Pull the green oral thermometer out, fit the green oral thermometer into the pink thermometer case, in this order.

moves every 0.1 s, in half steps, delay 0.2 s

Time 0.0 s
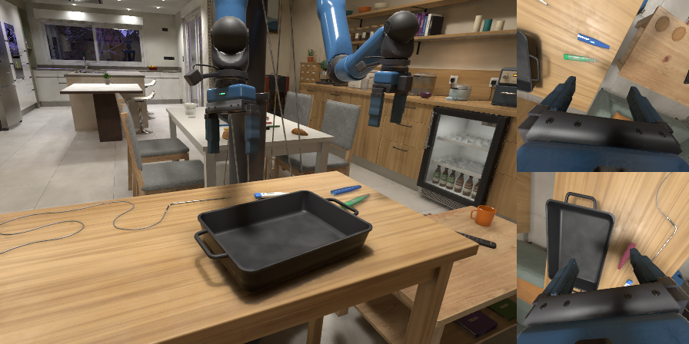C520 R488545401504597476420517557094e479516490 L586536452500600500579500561094e572503527

hold
B500497498
B499489493
B499479487
B498469481
B498461475
B497455472
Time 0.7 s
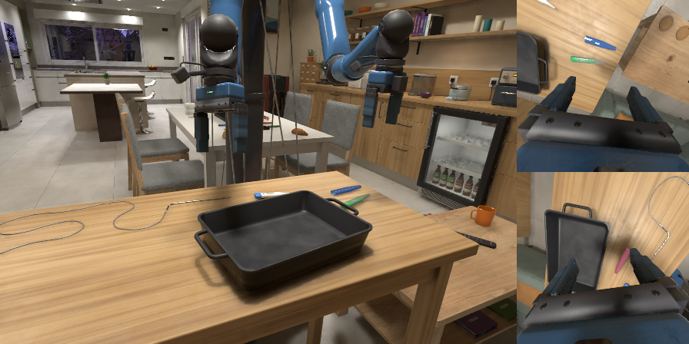C520 R476544398502597475422517560094e470516487 L576536445499600499581501558094e564503519

B497453470
B496453470
B497456472
R504496504 B497461475
B498468479
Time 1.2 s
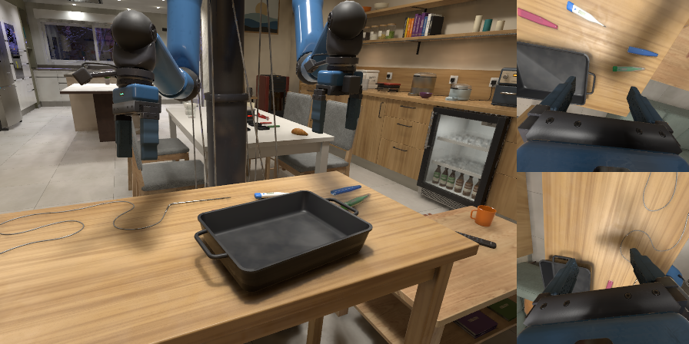C520 R435545388500597475429517568094e440516478 L539536424500600500587500549094e537503500

B499477485
B500487492
hold
hold
hold
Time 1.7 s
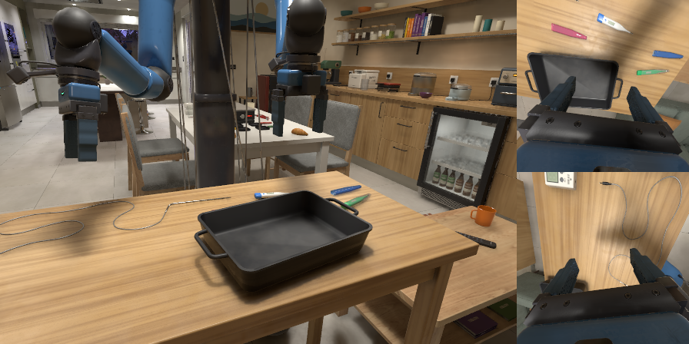C520 R418545386499597476432518572094e428516475 L523537416501600500590499545094e526503492

hold
hold
hold
hold
hold
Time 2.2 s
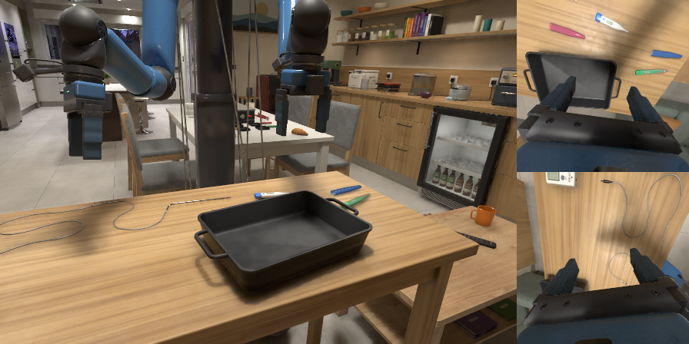C520 R419545386499597475432517571094e428516475 L525536417500600500590500545094e526503493

hold
R511498505502510496460 L513508508500496502464
R521502507505522491460 L525520513501490506500
R535504510508530485460 L542534523503484510500
R547506513510536483500 L557546529503478512500
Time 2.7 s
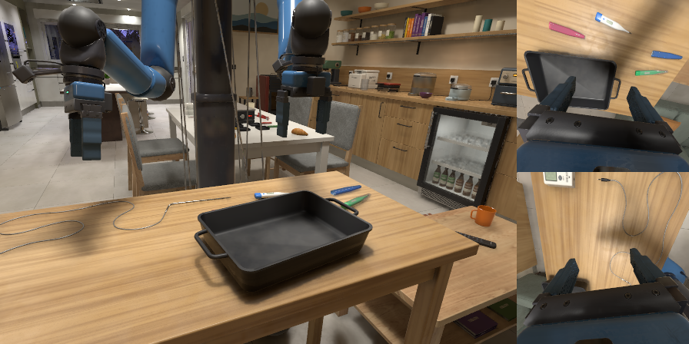C520 R421545387500597477439518577094e428516475 L527539418498600500588502548092e527504494

R556506517510538481500 L567554534503474512500
R560506519512540481500 L574558537502474514500
R562504517512540483500 L574558539502472514500
R560504517514540485500 L572556537502472514500
R558506517514538485465 L563550531502472516500
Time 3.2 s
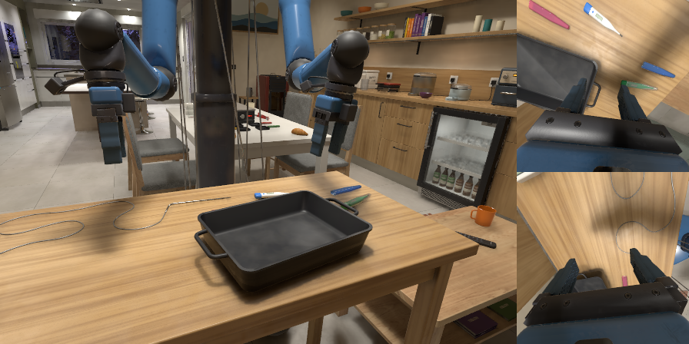C520 R436547391509598485474516595083e430516475 L546554427485599501573511568058e536509503

R558506517514538485500 L551542526502472516500
R558506517516540486500 L538530519504470515500
R558506517518540486500 L527520513504470515500
R558506517518540486500 L519514508502468516500
R560506517518540488500 L513512508504468517500
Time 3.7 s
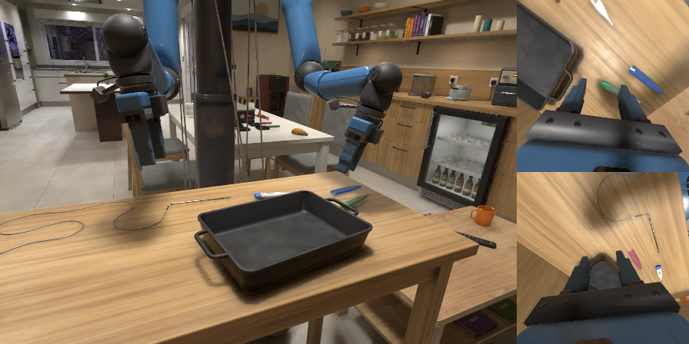C520 R453549396518598495513503599048e433516474 L559564433469595497549518585058e543510508

R560506517519538490500 L513510508504468517500
R558504517519538490500 L513510506502468518500
R558504517519540490500 L513512506502470518500
R558504517521540492500 L515512506504470517500
R558504517521538492500 L515510506504468517500
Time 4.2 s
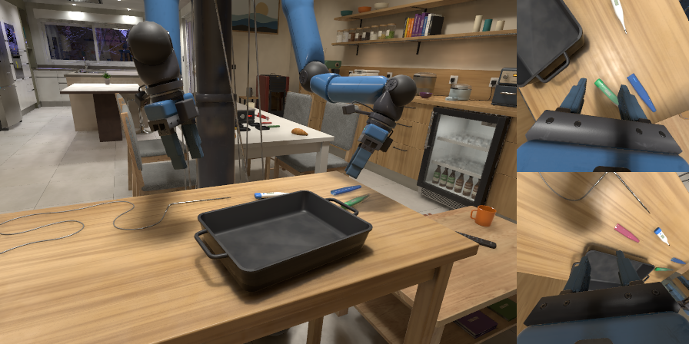C520 R470550401527596503548483586048e435516473 L562567435455589489517521596058e547510510

R558504517521538492500 L513510506504468517500
R560506517523538493500 L515512506502468516500
R560506517525536495500 L515510506502468516500
R558504517525536495500 L515510506504468519500
R558502517525536497500 L516510504504470519500
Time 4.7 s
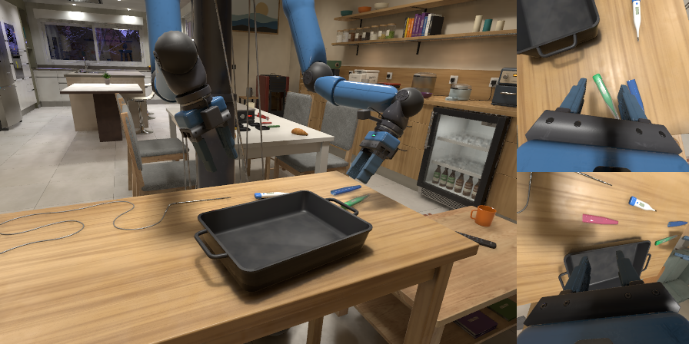C520 R486552405535593513574464557048e439515471 L567571437447581476484518597058e550510513

R558504519527536497500 L516510504502470516500
R558504517527536497500 L516510504502468516500
R558504517526536499500 L515512506504468517500
R558504517526536499500 L517512506504468517500
R556504517528534499500 L518510504504470517500
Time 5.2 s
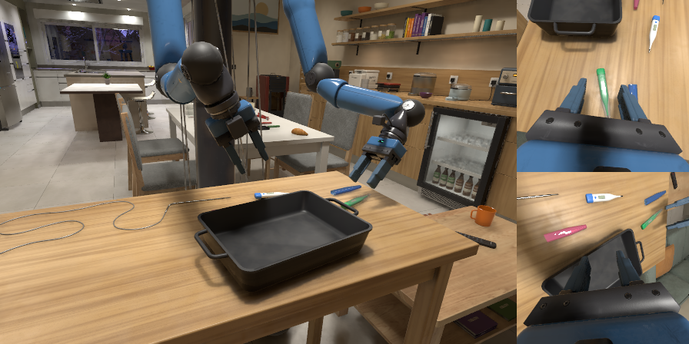C520 R503553410543588522586453518048e443513468 L571574438443573462453509588058e552511516

R558502517528534499500 L516508504502474514500
R558504517528534501500 L512506503501480510500
R558504517530532503500 L508506503501486506500
R558502517532532504500 L502502500502494504500
R558504517532532504500 L500500500500498502500
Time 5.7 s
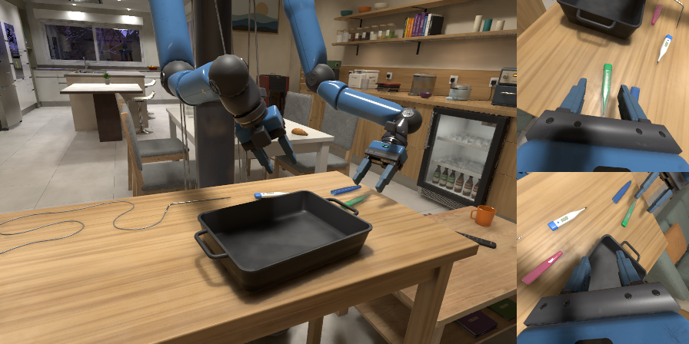C520 R519555415550581530586455477048e448511465 L575576439444567451434500576058e552511519

R556504517532532504500
R556502517532530504500
R559502515532530506500
R558504517532528506500
R558502517534528506500
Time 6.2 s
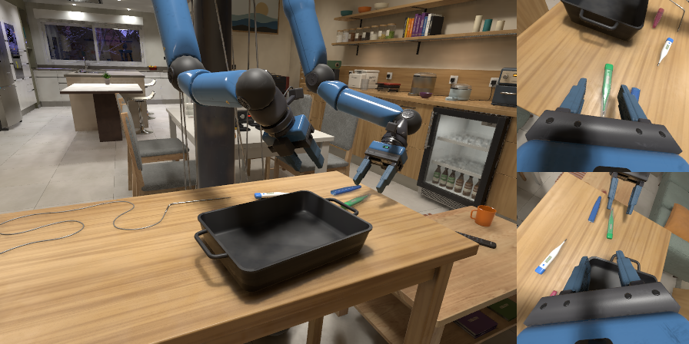C520 R536556419557573538576473441048e455508461 L575576439444567451434500575058e552511519

R556502517533526508500
R555504514527522507500
R551504514522518505500
R537502510514512504500
R523500507506506503500
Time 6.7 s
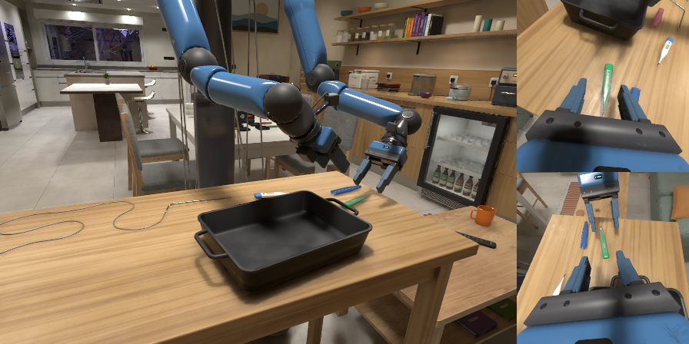C520 R551557424561565544561497421048e463503456 L575576439444567451434500575058e552511519

R510500503502502500500
hold
R500498500
R500498500
hold
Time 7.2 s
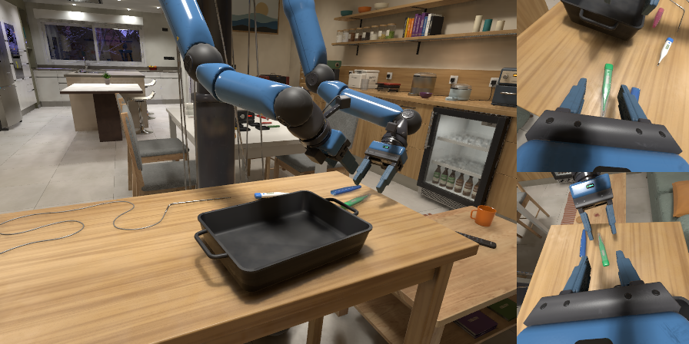C520 R554557424562565545559500419048e465502456 L575576439444567451434500575058e552511519

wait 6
R498498500
hold
L498498500
hold
R500500500
L498500500500500500490
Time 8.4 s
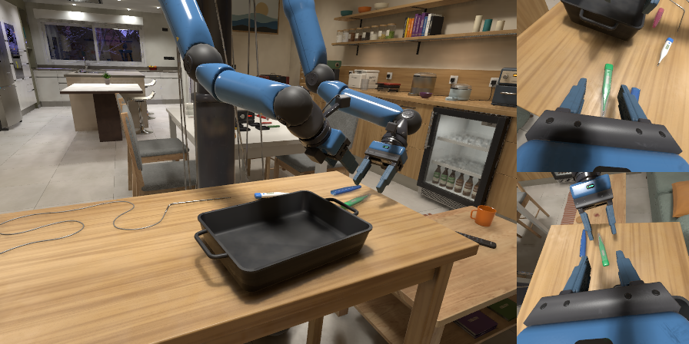C520 R554557424562565545559500419048e465502456 L575576439444567451434500575058e552511519

L490504497
L481508494
L471518491500502498500
L467526488
L473530491
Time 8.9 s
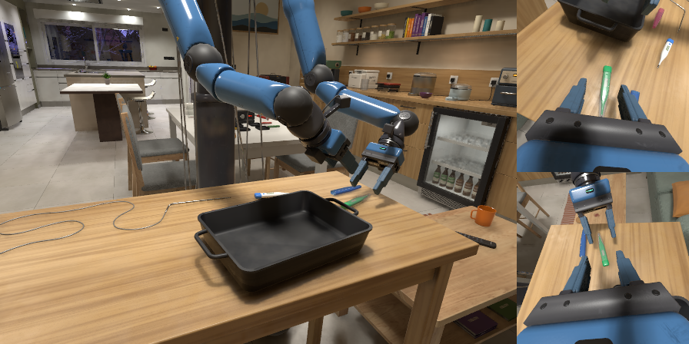C520 R554557424562565545559500419048e465502456 L571578437444567451434500575048e550512519

L483528492
L493520495
L496512498
hold
hold
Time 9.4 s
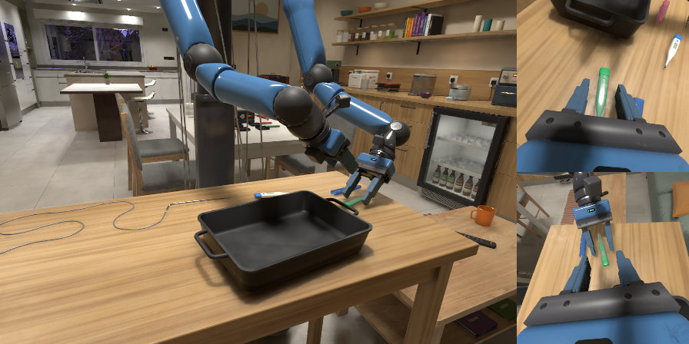C520 R554557424562565545559500419048e465502456 L567585435444567451434500576048e550511517

L500498502500500500460
L500500502500500500460
L500500500500500500460
hold
hold
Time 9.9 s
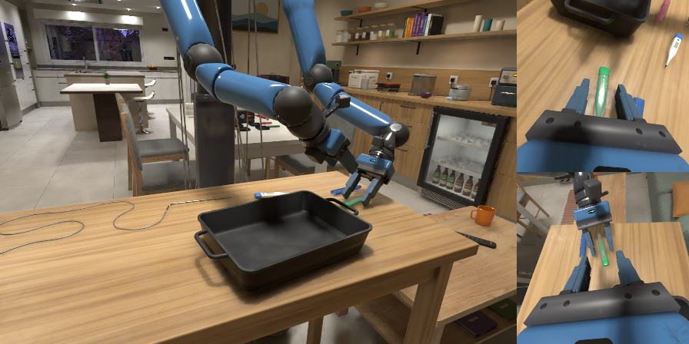C520 R554557424562565545559500419048e465502456 L567585435444567451434500575048e550511517

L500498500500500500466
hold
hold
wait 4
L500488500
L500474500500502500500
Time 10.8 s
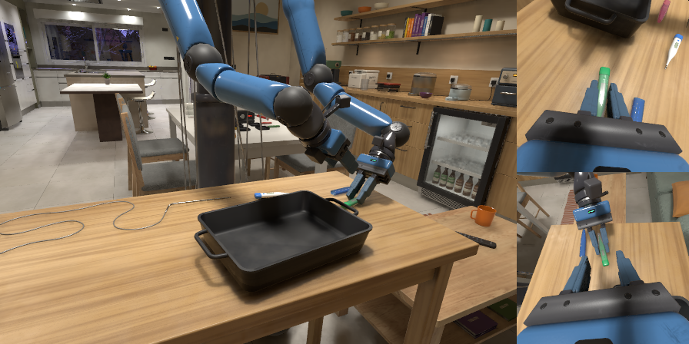C520 R554557424562565545559500419048e465502456 L567585435444567451434500576020e550511517

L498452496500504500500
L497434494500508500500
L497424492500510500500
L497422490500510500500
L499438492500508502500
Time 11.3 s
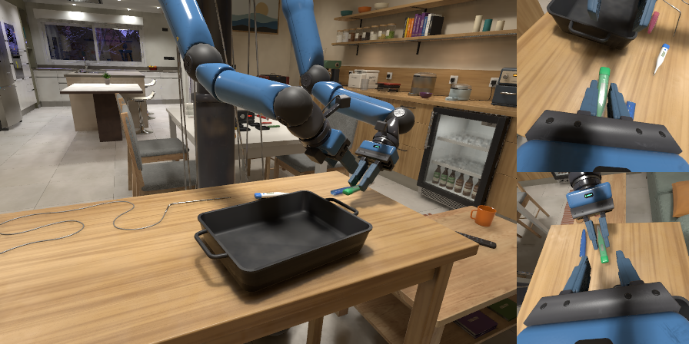C520 R554557424562565545559500419048e465502456 L566571434442568454438500579021e548512519

L499460494500506502500
L500480496
hold
hold
hold
